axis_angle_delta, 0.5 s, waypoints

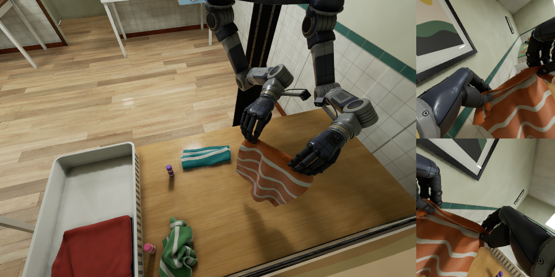R 619 -8 1236, 56 -12 -82, 70 -45 55, 3, tips 15 38 124, 22 57 126, 4 56 127, -12 50 122, -27 51 110. L 697 114 1237, 34 -47 -81, -70 45 -56, 1, tips 16 -37 125, 23 -53 127, 4 -53 126, -12 -47 121, -28 -49 109. Base. Camera 1006 -88 1733, -58 -12 -80, -18 98 -1

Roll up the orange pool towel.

right position: 0.0 -0.1 4.5; rotation: 0.18 0.74 -0.65 0.1; gripper: 0.0; thumb: 0.4 3.1 -1.5; index: -0.2 -1.8 -0.8; middle: 0.1 -1.1 -0.5; ring: -0.1 -0.2 -0.1
left position: 0.1 0.1 4.5; rotation: 0.69 -0.28 0.67 0.2; gripper: 0.0; thumb: 0.3 -3.5 -1.7; index: -0.4 2.1 -0.9; middle: 0.1 1.0 -0.6; ring: -0.1 0.0 0.0; little: 0.0 0.0 0.0
base: 0.0 0.0 0.0
